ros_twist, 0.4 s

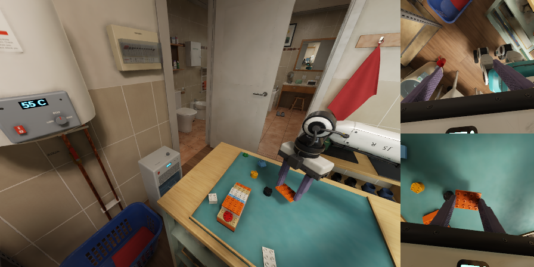R 356 -439 92, 0 0 -100, -100 -4 0, 56. L 232 293 325, 0 0 -100, 0 -100 0, 128. Base. Head -20 29. Camera 156 -31 499, 83 -29 -48, -34 -94 0

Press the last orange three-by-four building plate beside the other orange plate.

right_twist: {linear: {x: 0.090, y: 0.236, z: 0.006}, angular: {x: 0.00, y: 0.00, z: 0.83}}
right_gripper: {position: 0.043}
left_twist: {linear: {x: 0.000, y: 0.000, z: 0.000}, angular: {x: 0.00, y: 0.00, z: 0.00}}
left_gripper: {position: 0.128}
cmd_vel: {linear: {x: 0.000, y: 0.000}, angular: {z: 0.000}}
head: {pan: 0.00, tilt: 0.00}
